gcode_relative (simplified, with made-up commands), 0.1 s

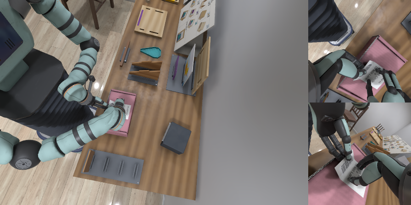R 446 72 77, 0 1 -100, -20 98 1, 34, tips 13 16 105, 18 62 105, 3 63 105. L 394 63 83, 89 15 -43, 43 -2 90, 0, tips 13 -32 104, 18 -42 105, 5 -41 104. Base. Camera 604 -160 840, -2 41 -91, 93 35 14

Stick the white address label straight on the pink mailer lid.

T1 G91 G1 X0.0 Y0.0 Z0.0 A0.0 B0.0 C0.0 S34.4
T2 G91 G1 X0.0 Y0.0 Z0.5 A0.0 B0.0 C0.0 S0.6
T2 M100 (thumb) 0.4 4.2 1.6
T2 M100 (index) 0.6 -2.8 1.1
T2 M100 (middle) 0.2 -2.1 1.0
